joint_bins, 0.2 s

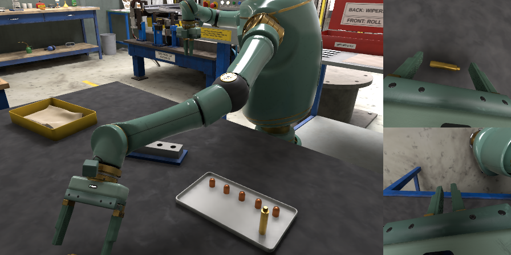R joints 97 59 -69 130 142 -130 49, 420 -238 194, 1 0 -100, -94 35 -1, 16. L joints 50 69 -39 50 50 -67 -87, 467 825 47, 10 72 -68, 99 -15 -1, 95. Torso joints 194. Base. Camera 204 1190 486, 13 -89 -44, -99 -14 0

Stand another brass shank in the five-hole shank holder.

128 128 128 128 128 128 128 38 129 126 128 126 127 129 127 213 128 128 128 128
